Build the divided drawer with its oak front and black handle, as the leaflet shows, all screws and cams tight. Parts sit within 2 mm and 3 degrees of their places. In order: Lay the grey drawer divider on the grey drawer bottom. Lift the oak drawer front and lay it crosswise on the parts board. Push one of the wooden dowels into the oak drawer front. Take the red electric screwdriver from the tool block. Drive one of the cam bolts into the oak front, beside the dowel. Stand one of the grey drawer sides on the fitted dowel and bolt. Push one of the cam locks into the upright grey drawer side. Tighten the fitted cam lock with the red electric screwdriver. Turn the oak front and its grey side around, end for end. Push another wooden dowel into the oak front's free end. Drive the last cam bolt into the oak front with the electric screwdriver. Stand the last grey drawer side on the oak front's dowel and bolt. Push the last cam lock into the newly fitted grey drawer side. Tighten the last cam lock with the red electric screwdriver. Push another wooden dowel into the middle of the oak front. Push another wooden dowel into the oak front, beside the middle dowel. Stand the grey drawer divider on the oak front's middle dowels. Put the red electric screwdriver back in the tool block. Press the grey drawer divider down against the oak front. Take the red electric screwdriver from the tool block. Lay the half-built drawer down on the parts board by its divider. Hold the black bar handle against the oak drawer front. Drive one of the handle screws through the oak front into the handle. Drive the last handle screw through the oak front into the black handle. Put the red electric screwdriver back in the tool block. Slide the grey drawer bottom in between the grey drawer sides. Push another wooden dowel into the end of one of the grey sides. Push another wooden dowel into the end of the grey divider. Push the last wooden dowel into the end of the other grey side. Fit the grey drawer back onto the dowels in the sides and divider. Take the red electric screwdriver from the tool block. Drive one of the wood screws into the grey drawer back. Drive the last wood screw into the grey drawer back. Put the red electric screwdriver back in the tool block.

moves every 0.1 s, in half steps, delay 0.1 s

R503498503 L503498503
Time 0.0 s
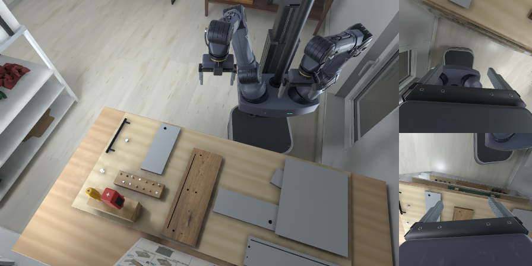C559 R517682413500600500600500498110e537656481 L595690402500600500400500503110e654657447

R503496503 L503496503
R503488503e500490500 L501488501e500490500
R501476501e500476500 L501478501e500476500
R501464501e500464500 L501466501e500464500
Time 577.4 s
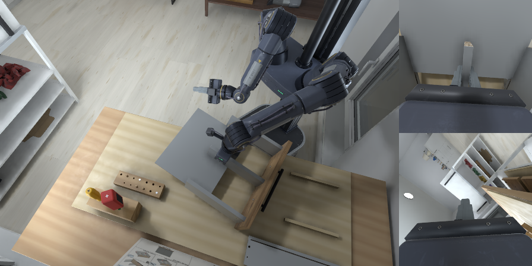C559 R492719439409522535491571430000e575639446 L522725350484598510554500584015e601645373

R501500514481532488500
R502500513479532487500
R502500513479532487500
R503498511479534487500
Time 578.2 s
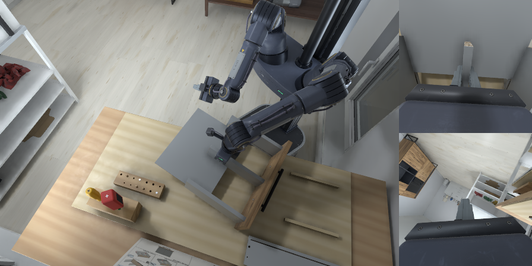C559 R493720442439550561467554423000e562635453 L522725350484598510554500584015e601644373

R504502504479532487500
R504502501482532487500
R506502500482532487500
R506504500482532487500
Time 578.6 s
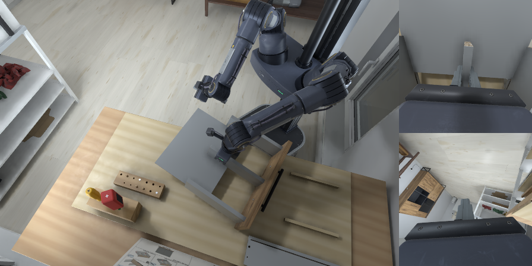C559 R494720442459563565454547425000e555636456 L522725350484598510554500584015e601644373

R504502498482534487500
R505504497482534487500
R505502494481532488500
R505502494482532487500
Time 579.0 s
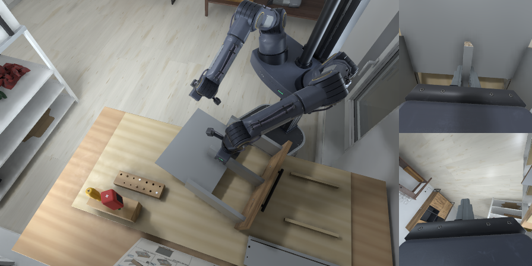C559 R495722441481575563441542432000e548638459 L522725350484598510554500584015e601644373

R504502493482532487500
R505502491481532486500
R506502490481532486500
R504500490482532487500
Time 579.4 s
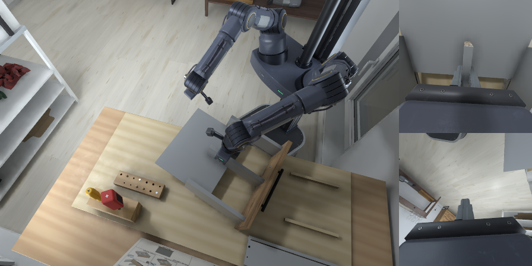C559 R495722439502584555430540441000e541641462 L522725350484598510554500584015e601644373

R502500489484532488500
R501500493488520492500
R501500499496508496500
hold
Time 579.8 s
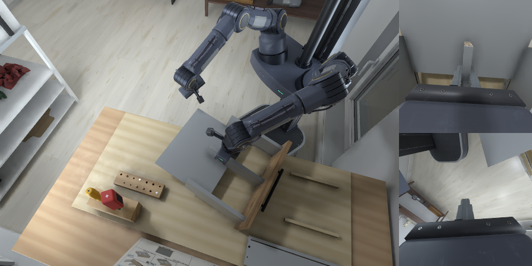C559 R495722436517588544423540450000e536644465 L522725350484598510554500584015e601644373

hold
hold
hold
R503500503
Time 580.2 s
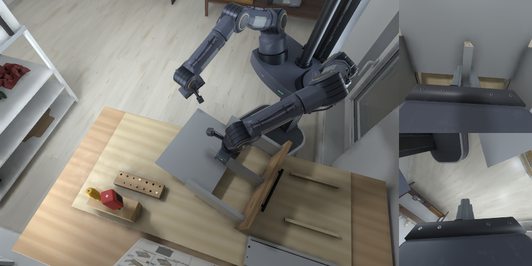C559 R495722436517588545423540451000e535644465 L522725350484598510554500584015e601644373

R504500504
hold
hold
hold
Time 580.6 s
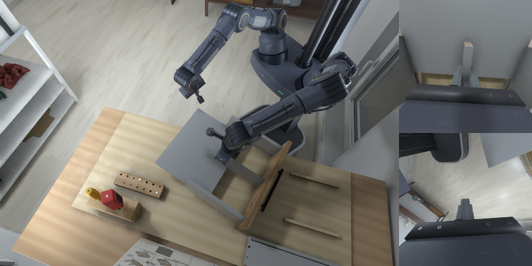C559 R496723436517588545423540451000e536644465 L522725350484598510554500584015e601644373

R501498496491512495500
R501500487485526490500
R501500484484534485500
R500498482484534485500
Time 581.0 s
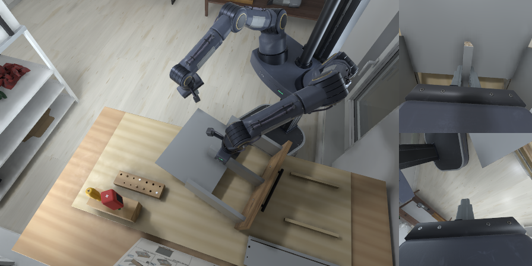C559 R495723434526589536419541457000e533645467 L522725350484598510554500584015e601644373

R500496482482532487500
R499496480481532486500
R499496480481532486500
R497498479482532484500
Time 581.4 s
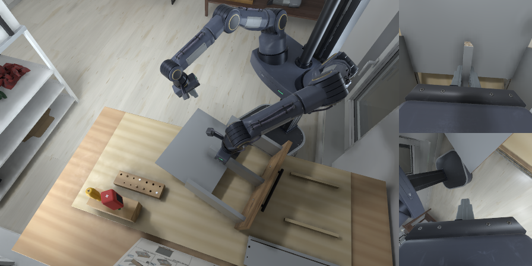C559 R495722430541589517415545472000e528649471 L522725350484598510554500584015e601644373

R496496478484532485500
R494496476484532485500
R493494475482534484500
R493496475482534484500
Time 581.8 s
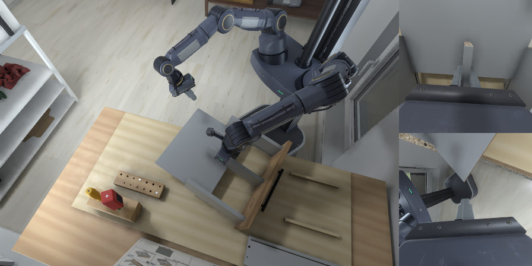C559 R493722425552585495415551485000e523653475 L522725350484598510554500584015e601644373

R491496474482532484500
R491494474482532484500
R490494472482532484500
R490494472484532485500
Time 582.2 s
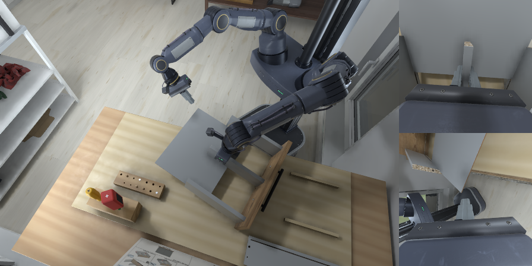C559 R491721419557577472420560498000e519656480 L522725350484598510554500584015e601644373

R488496471484532485500
R486494471482532484500
R486496471483532483500
R487496470483532483500
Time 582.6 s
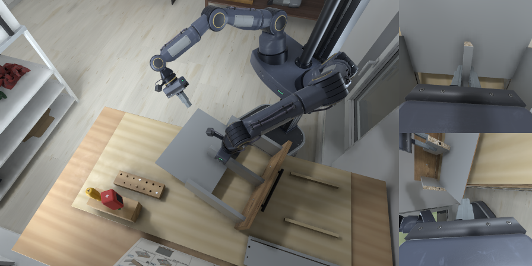C559 R487720412557566450428568508000e516658485 L522725350484598510554500584015e601644373

R485496468483532483500
R484496470483532483500
R484498470483532483500
R486498471485532484500
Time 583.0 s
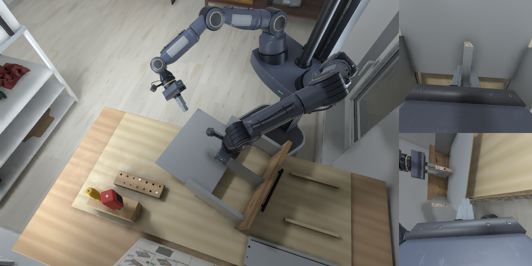C559 R484720405550552431440578515000e513660490 L522725350484598510554500584015e601644373

R484498470483532483500
R484498470483532483500
R484502470483532483500
R487502470483532483500
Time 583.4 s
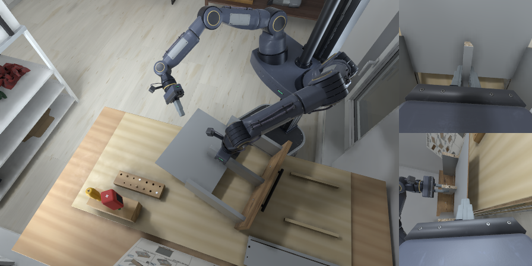C559 R480720399538537415454587517000e511662494 L522725350484598510554500584015e601644373

R488504471483532483500
R490502472483530483500
R490504475485530481500
R490504475485530481500e490534518
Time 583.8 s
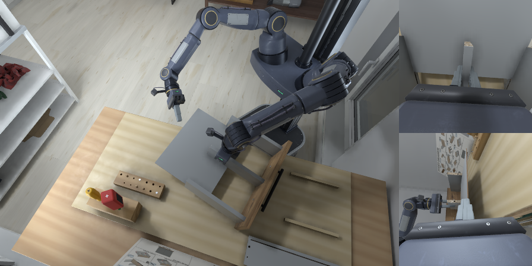C559 R477722392522522405469594515000e510666497 L522725350484598510554500584015e601644373

R494504476486528482500e490536518
R500504479488524487500
R510504482492516491500
R519504485496508496500
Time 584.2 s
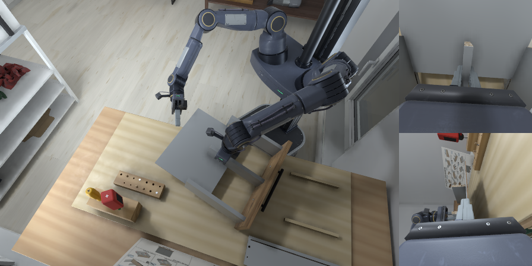C559 R475723387506512401483598511000e508672501 L522725350484598510554500584015e601644373

R530502481
R541506478
R552510471
R558512468
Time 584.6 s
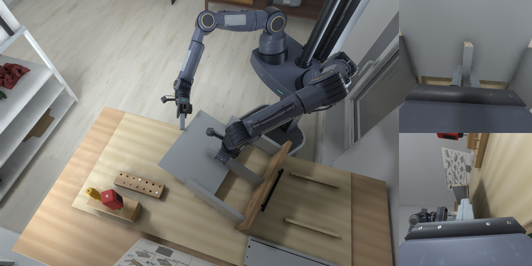C559 R481724383504511401484598510000e507674501 L522725350484598510554500584015e601644373

R562512467
R562510467
R560510468
R558512468
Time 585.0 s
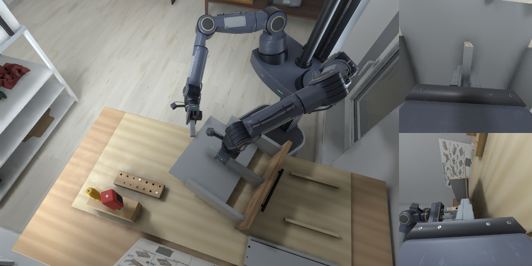C559 R493727375504511401484598510000e507678499 L522725350484598510554500584015e601644373

R558512468
R555510471
R544508478
R532506485
